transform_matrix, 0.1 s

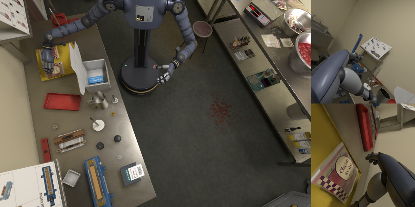R 372 -733 923, 23 -53 -82, 94 35 4, 96, tips 15 -23 117, 21 117 118, 4 117 119, -13 118 115, -28 115 94. L 560 76 1170, 20 -97 -17, -94 -15 -29, 96, tips 15 12 123, 21 -106 124, 4 -106 125, -13 -107 122, -28 -104 102. Base. Camera 1079 -51 2062, -33 12 -94, 4 99 11
right matrix: -0.267 0.935 0.232 0.372 0.775 0.352 -0.525 -0.733 -0.573 0.040 -0.819 0.923; gripper: 0.096; thumb: 0.015 -0.023 0.117; index: 0.021 0.117 0.118; middle: 0.004 0.117 0.119; ring: -0.013 0.118 0.115; little: -0.028 0.115 0.094
left matrix: -0.257 -0.945 0.203 0.560 -0.216 -0.148 -0.965 0.076 0.942 -0.292 -0.166 1.170; gripper: 0.096; thumb: 0.015 0.012 0.123; index: 0.021 -0.106 0.124; middle: 0.004 -0.106 0.125; ring: -0.013 -0.107 0.122; little: -0.028 -0.104 0.102
base: 0.000 0.000 0.000

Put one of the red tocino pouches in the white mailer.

right matrix: -0.267 0.935 0.232 0.371 0.776 0.351 -0.524 -0.734 -0.572 0.040 -0.820 0.897; thumb: 0.015 -0.024 0.116; little: -0.028 0.115 0.095
left matrix: -0.257 -0.945 0.203 0.560 -0.216 -0.148 -0.965 0.076 0.942 -0.292 -0.166 1.169
